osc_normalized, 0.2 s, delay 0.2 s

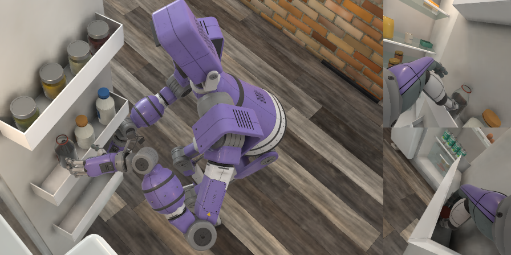R 427 -102 498, 10 -9 -99, 70 72 0, 31, tips 16 24 124, 21 71 125, 5 69 124, -12 66 122. L 525 119 1041, 49 -71 -50, -87 -47 -17, 81, tips 15 2 124, 21 -95 125, 4 -95 125, -13 -95 122. Camera 446 833 2307, -19 -50 -85, -97 24 8

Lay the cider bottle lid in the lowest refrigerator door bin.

[0.000, -0.001, -0.027, 0.000, 0.000, 0.000, 0.66, 0.000, 0.000, 0.000, 0.000, 0.000, 0.000, 0.000, 0.000, 0.000, 0.000, 0.000, 0.000, 0.000, 0.000, 0.000, 0.000, 0.000, 0.000, -0.70, 0.000, 0.000, 0.000, 0.000, 0.000, 0.000, 0.000, 0.000, 0.000, 0.000, 0.000, 0.000]
